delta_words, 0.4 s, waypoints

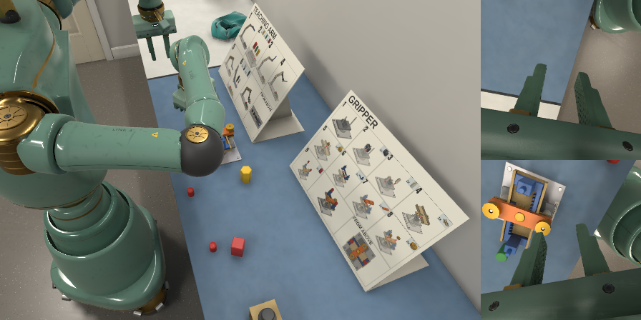R -115 658 686, 0 100 0, -61 0 -79, 34. L -238 588 901, 0 100 1, -95 0 -31, 33. Base. Camera 847, 0 77 64, 100 0 0

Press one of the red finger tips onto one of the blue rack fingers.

R left 11 down 44 near 97 tipnear 1 open 8 L near 1 tipaway 0 B500500500
